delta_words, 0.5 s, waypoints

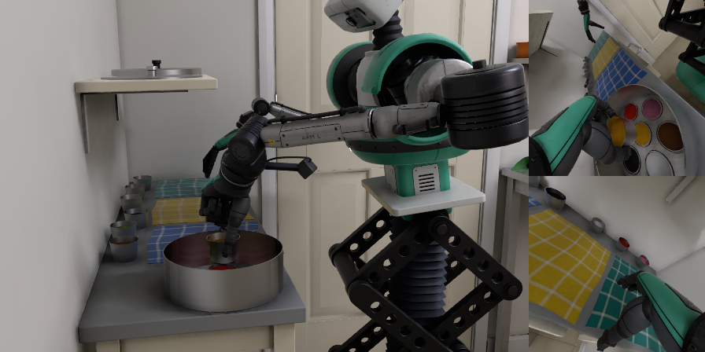R -117 329 1603, 0 100 0, -100 0 -6, 96, tips 15 -12 123, 21 106 124, 4 106 125, -13 107 122, -28 104 102. L -76 310 912, -26 96 -6, 19 -1 -98, 34, tips 16 -11 124, 15 -74 125, 6 -45 63, -10 -43 56, -22 -42 51. Base. Camera 1211, 0 21 98, 100 2 0

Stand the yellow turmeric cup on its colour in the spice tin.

R right 0 L right 1 down 32 close 16t500489499i501511498m500500500r500501500l501501501
